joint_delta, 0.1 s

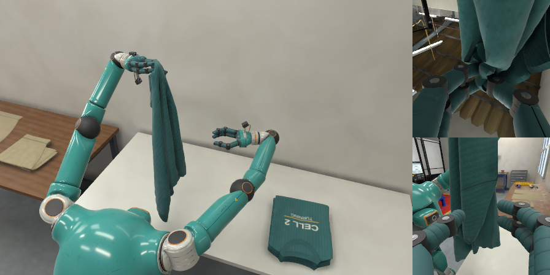R joints 91 47 -40 26 160 -116 16, 527 -202 484, -37 93 1, 93 37 2, 40, tips 0 -29 146, 12 28 147, -12 28 147. L joints 125 36 -38 27 -11 88 46, 416 15 828, -44 -87 22, 89 -46 -1, 0, tips 0 5 147, 12 -6 147, -12 -5 148. Torso joints 480. Base. Camera -549 -499 1319, 76 24 -60, 32 -95 2

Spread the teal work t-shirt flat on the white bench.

R500500500500500500500501t500500500i500501500m500500500 L500500500500500499500500t500481490i500514493m500516493 B500500500
